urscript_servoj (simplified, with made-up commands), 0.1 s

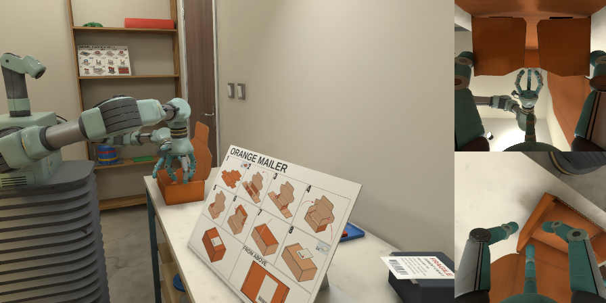R joints 109 27 -105 89 -105 99 115, 548 -132 102, 4 2 -100, -6 100 2, 46, tips 0 -31 146, 27 15 147, -27 16 147. L joints 67 46 -68 92 -63 58 40, 539 71 95, 6 -94 -34, 85 22 -47, 142, tips 0 98 136, 82 -47 139, -78 -45 142. Torso joints 251. Base. Camera 408 -1239 451, 26 94 -23, 96 -27 -2
right: servoj([1.8994, 0.4799, -1.8279, 1.5489, -1.8351, 1.7234, 2.0078])
right: rq_move(172)
right: set_thumb([0.000, -0.031, 0.146])
right: set_index([0.027, 0.015, 0.147])
right: set_middle([-0.027, 0.016, 0.147])
left: servoj([1.1704, 0.7984, -1.1854, 1.6129, -1.1059, 1.0183, 0.7057])
left: rq_move(0)
left: set_thumb([0.000, 0.098, 0.136])
left: set_index([0.082, -0.047, 0.139])
left: set_middle([-0.078, -0.045, 0.142])
set_torso([0.251])
set_base([0.000, 0.000, 0.0000])

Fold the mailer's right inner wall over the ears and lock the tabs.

right: set_index([0.027, 0.016, 0.147])
left: rq_move(42)
left: set_thumb([0.000, 0.071, 0.147])
left: set_index([0.050, -0.028, 0.150])
left: set_middle([-0.048, -0.028, 0.150])
set_base([0.000, 0.000, -0.0003])
